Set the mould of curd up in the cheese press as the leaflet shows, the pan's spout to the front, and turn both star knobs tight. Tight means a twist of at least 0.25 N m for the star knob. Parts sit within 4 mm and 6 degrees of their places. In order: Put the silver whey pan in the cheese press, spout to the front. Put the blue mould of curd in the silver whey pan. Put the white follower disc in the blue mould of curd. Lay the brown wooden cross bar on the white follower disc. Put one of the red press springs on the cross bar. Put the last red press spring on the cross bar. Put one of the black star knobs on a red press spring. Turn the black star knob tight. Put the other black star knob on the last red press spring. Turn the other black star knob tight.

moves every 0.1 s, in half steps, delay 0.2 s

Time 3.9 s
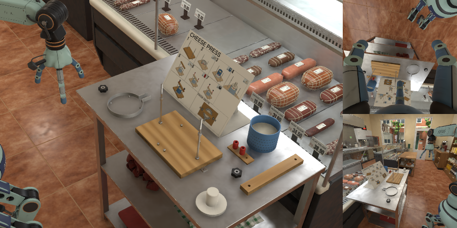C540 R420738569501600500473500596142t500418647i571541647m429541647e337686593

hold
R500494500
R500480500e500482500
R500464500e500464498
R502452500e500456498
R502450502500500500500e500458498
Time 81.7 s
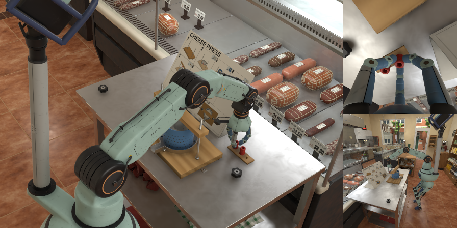C540 R579832609500600499540500592016t500484646i513507646m485509646e523729558

R493440503
R484436507
R463432515
R443428521
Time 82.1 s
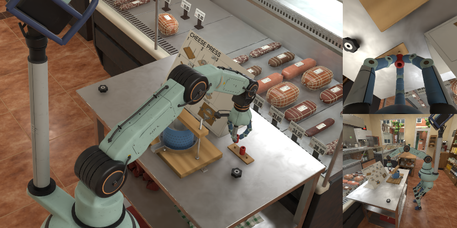C540 R578822610500600500540500592016t500484646i513507646m485509646e522724557

R432426524
R427424528
R427428528i486492492m513490492
R425428527
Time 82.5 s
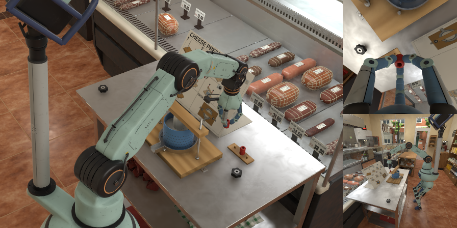C540 R566807615501600500540500592016t500484646i513507646m485509646e513711556

R425430527
R424432529
R420434531
R419436530
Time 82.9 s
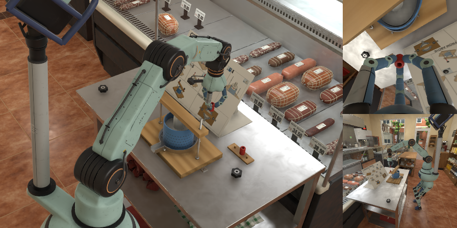C540 R549791621501600500540500592016t500484646i513507646m485509646e503701555

R419442530
R418450532
R411460535
R409472534
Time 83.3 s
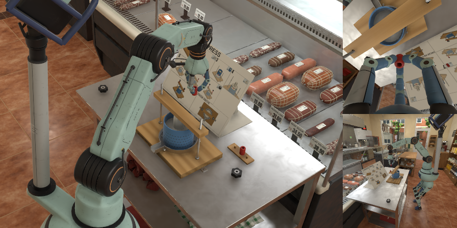C540 R531778628500600500540500592016t500484646i513507646m485509646e493694554

R408480536
R410490532498500499500
R428498527
R448500520
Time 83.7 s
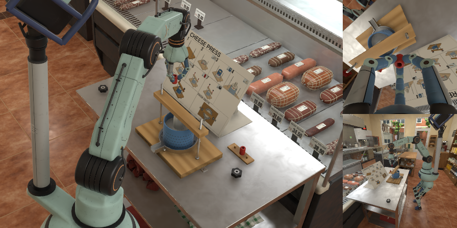C540 R511772636501600499540500592016t500484646i513507646m485509646e485692555

R473500510
hold
R500500500501500503500
hold
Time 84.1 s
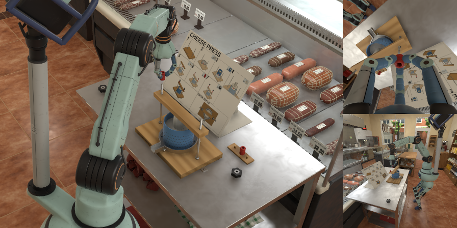C540 R502772639501600499540501592016t500484646i513507646m485509646e480693558

hold
hold
R501504498
R501508498i486493492m513489492
R501508498
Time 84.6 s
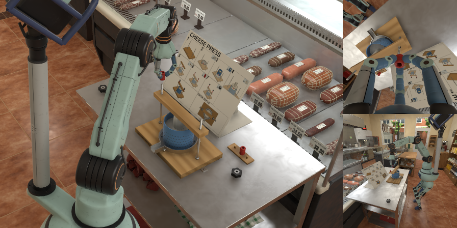C540 R502772639500600499540501592016t500484646i513507646m485509646e480693558

R501508498
R501510498501500503500
R499510497
R499510497
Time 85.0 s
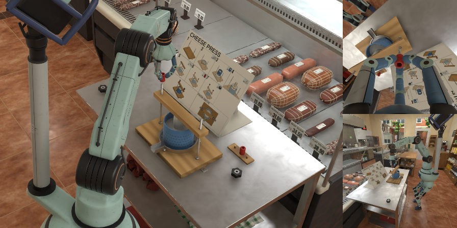C540 R502774639500600499540501592016t500484646i513508645m485508646e480693558

R500510500
R500510500
R500510500
R500510500
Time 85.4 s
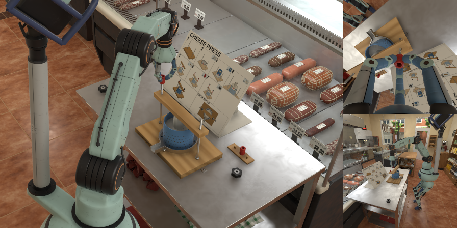C540 R502776638499600499540501592016t500484646i513508645m485508646e481693558

R500508500
R500504500
R500502500i487492493m514490492
hold
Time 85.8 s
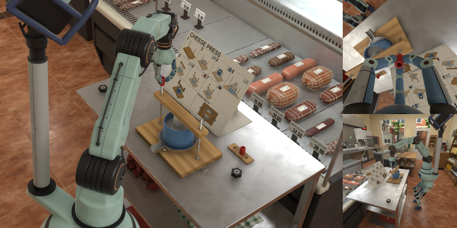C540 R502778638499600499540501592016t500484646i513508645m485508646e481693558

hold
R499514502498498499500
R499528502498498496500
R499536502
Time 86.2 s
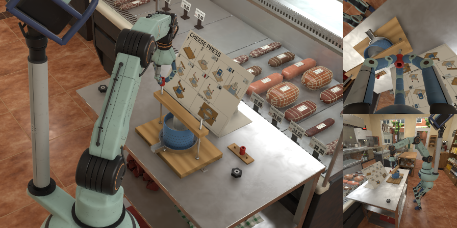C540 R502778638499600499540501592016t500484646i513507646m485508646e481693558

R497536501
R500536500
R500532500
R500520500
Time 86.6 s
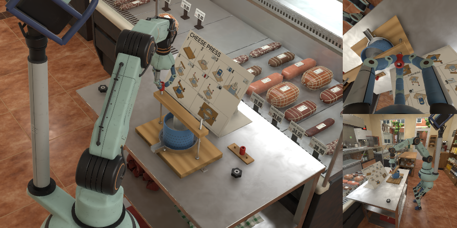C540 R502785639500600498540502592016t500484646i513507646m485508646e481696560

hold
hold
Rt500509496i491494495m511492494
Rt500503498i497498498m504497498
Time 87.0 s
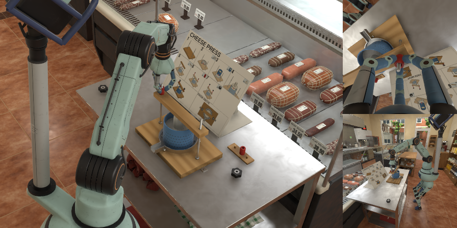C540 R502789639500600498540502592018t500483646i513508646m484508646e481697562

Rt500499500i501501500m499501500
Rt500497500i503502500m497502500
Rt500495500i504502500m496502500
Rt500494500i506504500m495503500
Ri505503501m497502501
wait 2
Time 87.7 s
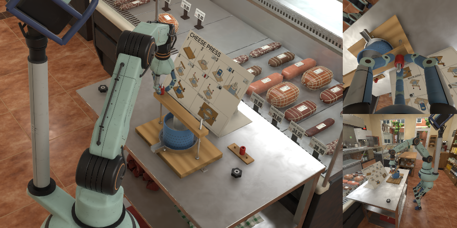C540 R502790639500600498540502592029t500477646i518511646m480511646e481697562

R500500500
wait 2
R500478500
R500454500
R500438500
R504438498i501501500
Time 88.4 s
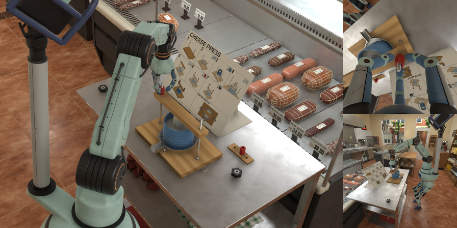C540 R502788639500600498540502592032t500476646i520512647m479512647e481696561

R524462491
R547496480500498500500
R567524470500496500500i501500500
R580538464500494500500
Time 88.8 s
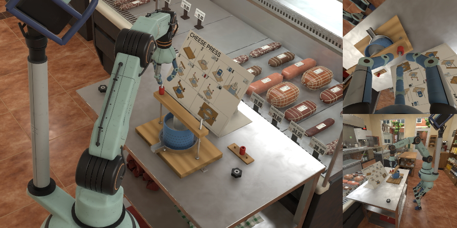C540 R504776638500600498539501592033t500476646i521512647m479512647e481693558

R586546463
R584546462500496500500
R584546462500494500500
R583546464500494500500
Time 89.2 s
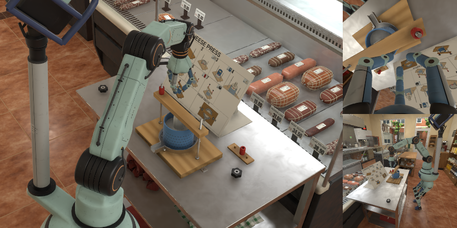C540 R520784631500600499536501593033t500476646i522512647m479512647e488694556

R586546463500496500500
R584546462501496498500
R583544464501496498500
R584546462500494500500
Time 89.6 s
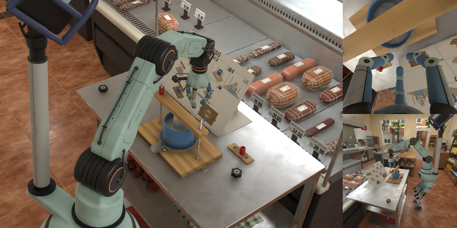C540 R539794622499600498533502594033t500476646i522512647m479512647e497698555

R586546463
R584546465501496498500
R583546464501494498500
R583544464501494498500
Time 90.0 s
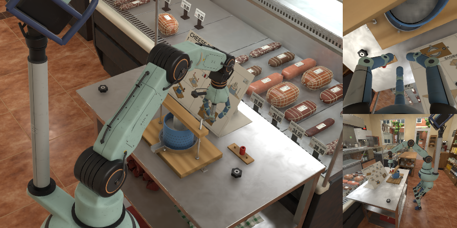C540 R557804614499600499529501596033t500476646i522512647m479512647e507704554

R580542464501496498500
R576542467501496498500
R560534473
R542524481500498500500
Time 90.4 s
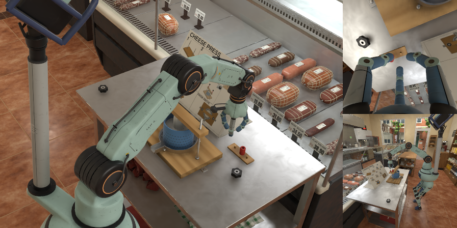C540 R575813606500600499526501597033t500476646i522512647m479512647e518713553

R522512490
hold
hold
hold
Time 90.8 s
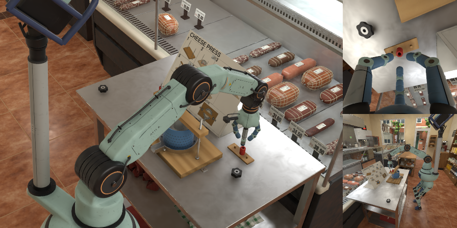C540 R585819601499600500524501597033t500476646i522512647m479512647e524720552

R502516501
R504534500
R503544499
R502544501501500498500
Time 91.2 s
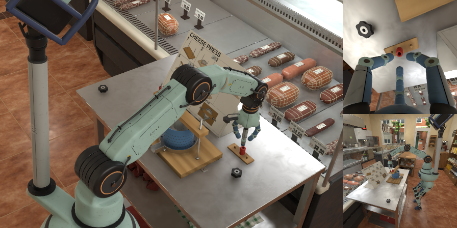C540 R585820601500600500524500597033t500476646i522512647m479512647e524721552

R500542500
R500534500
R500520500
hold
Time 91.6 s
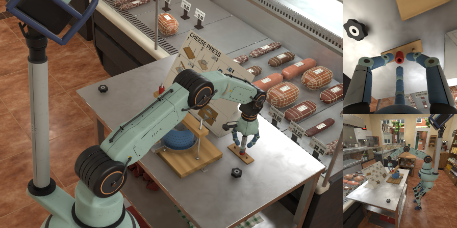C540 R586829601500600500524500597033t500476646i522512647m479512647e526726553

hold
hold
Rt500504501i496498500m505497500
hold
Rt500504500i496498500m505497500
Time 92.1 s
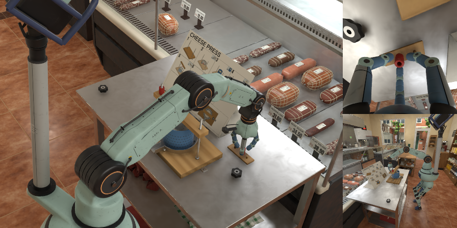C540 R586832601500600500524500597033t500476646i522512647m479512647e527727554

Rt500506500i495497500m505497500
Rt500506500m505497500
Rt500505500i495497500m505497500
Rt500503498i496498498m504498497
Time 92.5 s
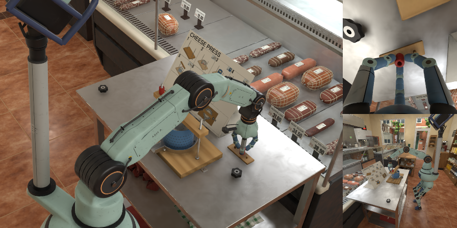C540 R586832601500600500524500597021t500482647i517510647m485509647e527727554

Rt500507496i490494495m510494494
Rt500512494i485491491m516491490
Rt500514493i484490490m517490490
Rm516491491
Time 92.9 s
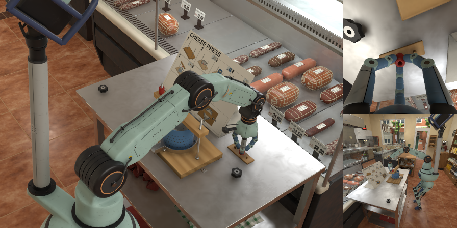C540 R586832601500600500524500597017t500483647i515509647m486508647e527727554

hold
Rt500513494
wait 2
R500478500
R500456500
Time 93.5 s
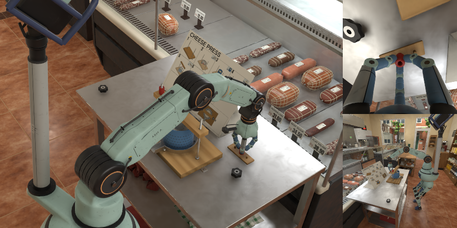C540 R586832601500600500524500597016t500484646i515509646m487507646e527727554

R496442500
R489438496
R476426493499498502500
R460416490
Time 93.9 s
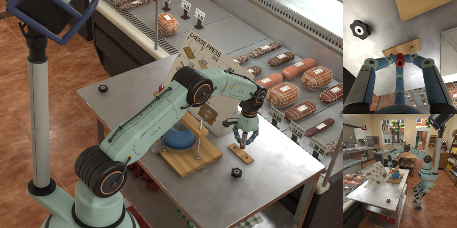C540 R585822601501600500524500597016t500484646i515509646m487507646e525722552

R452412487500498500500
R448410485500496500500
R447414484
R444414485496498502500
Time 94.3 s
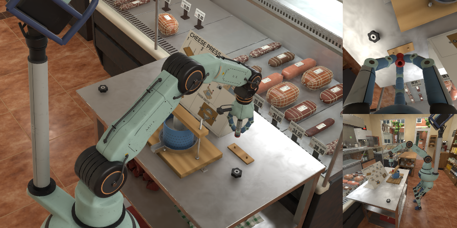C540 R576804599501600500522499597016t500484646i515509646m487507646e517707548

R442414484496496502500
R440418483
R436424482499496502500
R431434482498494503500
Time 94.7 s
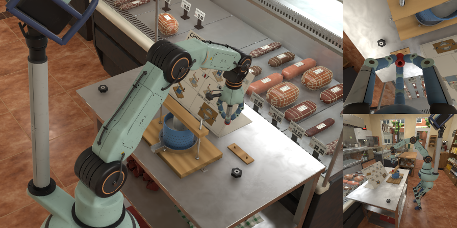C540 R564786595500600499520501598016t500484646i515509646m487507646e506693542

R426450479
R425468478499496502500
R434484481
R450494486499498502500
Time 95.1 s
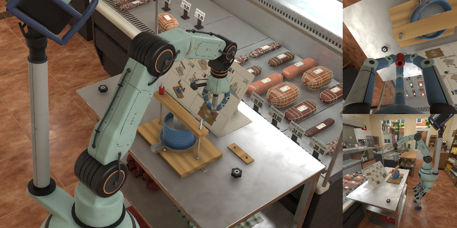C540 R548773591500600499517501599016t500484646i515509646m487507646e494682534

R474500493
hold
hold
R500500500499500502500
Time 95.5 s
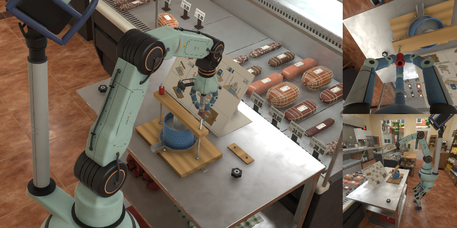C540 R539772589500600499515501599016t500484646i515509646m487507646e487677529

R500500500
Ri485489491
hold
R501504498
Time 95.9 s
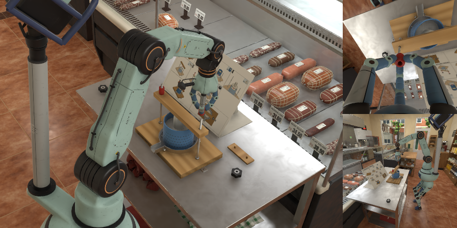C540 R539772589499600498515502599016t500484646i515509646m487507646e488677529

R501508498
R503510499502500501500
R503510499
R503508499501500503500
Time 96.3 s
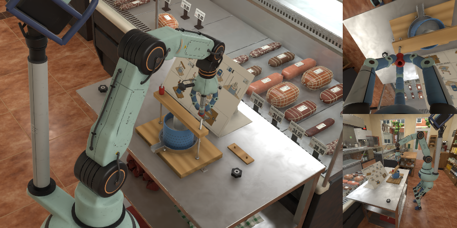C540 R540773588499600498515502599016t500484646i515508646m487507646e488677529

R503508499
R503510499
R501510498
R500510500
